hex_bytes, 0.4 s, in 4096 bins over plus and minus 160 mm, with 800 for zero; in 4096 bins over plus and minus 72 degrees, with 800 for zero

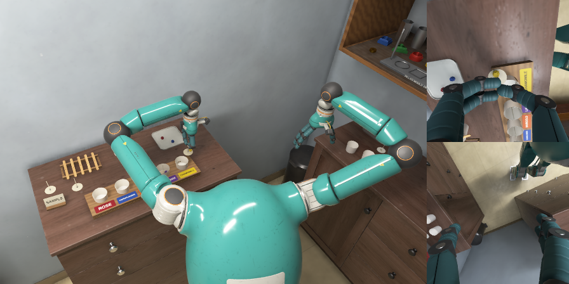R 426 890 952, 0 100 0, -99 0 -15, 126, tips 0 -75 146, 12 74 147, -12 74 147. L -67 998 1029, -5 100 -1, 32 1 -95, 0, tips 0 7 129, 12 -4 130, -12 -6 130. Base. Camera 1099, 2 69 73, 100 -4 0

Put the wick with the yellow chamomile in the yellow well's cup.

80080080080080080000080080080080080080080080080068F95E80D800806838FFF800800800800800800800800800800800800
